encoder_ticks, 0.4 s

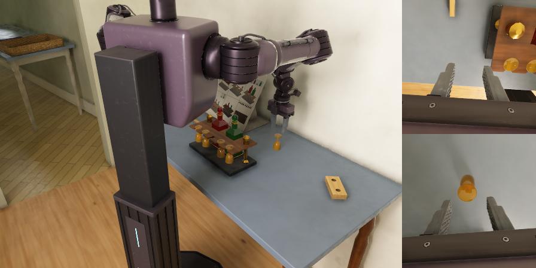R joints 89 27 -119 71 -61 9 -20, 557 -195 113, 0 0 -100, -39 -92 0, 52. L joints 100 46 -113 109 -73 1 -51, 441 198 202, 0 0 -100, -39 -92 0, 42. Torso joints 821. Base. Camera -663 -571 780, 73 47 -49, 53 -85 -3
3064,2350,689,2858,1350,2147,1818,52,3181,2570,763,3289,1221,2061,1466,42,821,0,0,2048

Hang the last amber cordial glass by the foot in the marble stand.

3045,2335,684,2828,1366,2146,1809,52,3181,2570,763,3289,1221,2061,1466,42,821,0,0,2048
